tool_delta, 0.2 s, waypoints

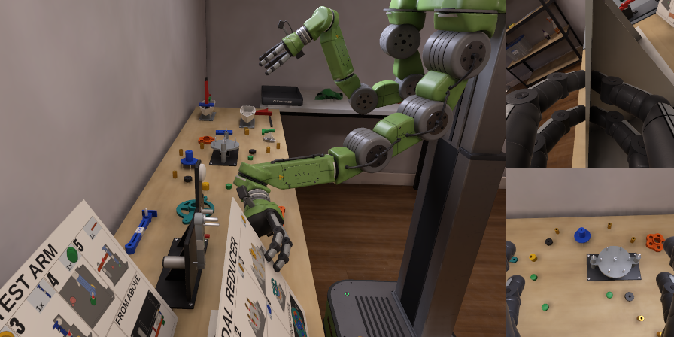R 50 183 1384, -79 61 1, 2 0 100, 126, tips 18 -74 147, 18 74 147, -18 74 147, -18 -74 147. L 42 433 577, 12 23 -97, -86 50 1, 0, tips 18 4 145, 18 -8 146, -18 -8 146, -18 4 145. Base. Camera 1375, 1 39 92, 100 -3 0

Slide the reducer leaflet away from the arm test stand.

Rt500500500i500500500m500500500r500500500 L507500526499500500500t500470478i500544465m500544465r500461469 B500500500
